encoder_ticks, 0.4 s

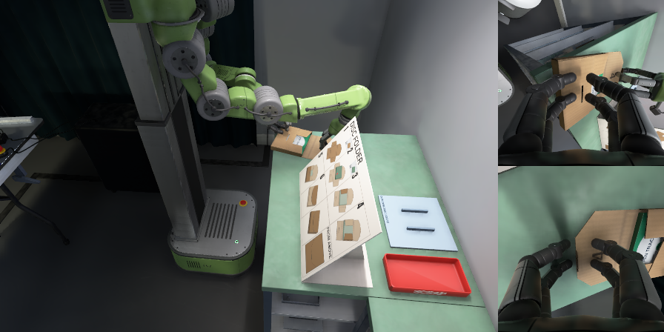R joints -15 21 42 32 138 132 -16, 545 -44 840, -20 6 -98, -94 27 20, 30, tips 18 -23 147, 18 23 147, -18 23 146, -18 -22 146. L joints -39 -47 23 126 142 75 4, 358 56 863, 65 -19 -74, 71 -21 67, 14, tips 18 15 147, 18 -15 147, -18 -15 147, -18 15 147. Torso joints 714. Base. Camera 370 -1000 1677, -11 70 -70, 99 12 -4
1876,2281,2527,2412,3620,3550,1865,30,18,-23,147,18,23,147,-18,23,146,-18,-22,146,1604,1517,2309,3487,3667,2903,2088,14,18,15,147,18,-15,147,-18,-15,147,-18,15,147,714,0,0,2048

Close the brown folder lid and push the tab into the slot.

1877,2281,2527,2412,3619,3548,1865,30,18,-23,147,18,23,147,-18,23,146,-18,-22,147,1605,1521,2304,3478,3668,2895,2095,24,18,15,147,18,-26,149,-18,-26,151,-18,15,147,714,0,0,2048
